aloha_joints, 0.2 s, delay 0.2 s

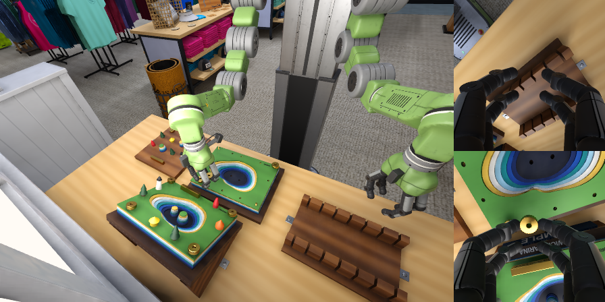R joints -12 37 7 69 118 149 56, 608 -83 104, -1 -1 -100, 26 97 -1, 22, tips 18 -19 147, 18 19 147, -18 18 147, -18 -18 146. L joints 27 -16 82 47 121 147 -38, 455 385 131, 0 -1 -100, 66 75 -1, 31, tips 18 24 146, 18 -24 147, -18 -23 147, -18 24 147. Torso joints 754. Base. Camera 873 236 622, -55 -44 -71, -54 83 -10
[0.467, -0.286, 1.430, 0.815, 2.107, 2.569, -0.657, 0.25, 0.018, 0.024, 0.146, 0.018, -0.024, 0.147, -0.018, -0.023, 0.147, -0.018, 0.024, 0.147, -0.215, 0.648, 0.121, 1.204, 2.066, 2.607, 0.979, 0.17, 0.018, -0.019, 0.147, 0.018, 0.019, 0.147, -0.018, 0.018, 0.147, -0.018, -0.018, 0.146, 0.754, 0.000, 0.000, 0.000]

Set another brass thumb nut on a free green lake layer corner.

[0.468, -0.286, 1.430, 0.815, 2.108, 2.570, -0.658, 0.25, 0.018, 0.024, 0.146, 0.018, -0.024, 0.147, -0.018, -0.023, 0.147, -0.018, 0.024, 0.147, -0.443, 0.896, -0.032, 0.966, 2.299, 2.304, 1.232, 0.06, 0.019, -0.017, 0.146, 0.018, 0.016, 0.146, -0.018, 0.019, 0.147, -0.018, -0.018, 0.147, 0.754, 0.000, 0.000, 0.000]
